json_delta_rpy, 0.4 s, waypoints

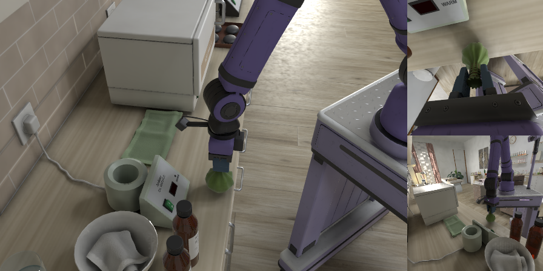R 699 -270 107, -1 0 -100, -71 -71 0, 24. Camera 1108 229 772, -43 -61 -67, -81 58 0

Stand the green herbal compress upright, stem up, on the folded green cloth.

{"arm": {"position": {"x": -6.2, "y": -67.5, "z": 33.9}, "rotation": {"roll": 0.1, "pitch": 0.1, "yaw": 0.0}, "grip": 0.24}}
